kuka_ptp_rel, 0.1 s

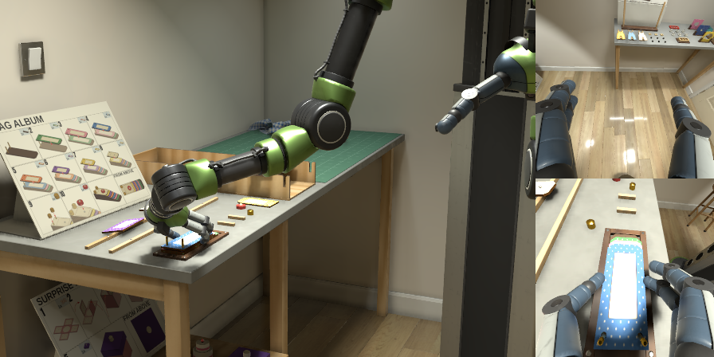R joints 11 15 64 -54 -83 -149, 425 -446 27, -67 -35 -65, -56 81 14, 56, tips 0 -36 146, 12 41 147, -12 33 147. L joints 43 3 142 57 -98 82, 489 419 395, 76 31 -57, 38 -92 1, 126, tips 0 75 145, 12 -74 147, -12 -74 147. Torso joints 696. Base. Camera 1221 942 547, -57 -78 -24, -81 59 0

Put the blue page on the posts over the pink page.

R: GRIP(57.1)
R: SET_thumb({thumb_x 0.0, thumb_y -17.4, thumb_z 1.1})
R: SET_middle({middle_x 0.0, middle_y 29.0, middle_z 3.5})
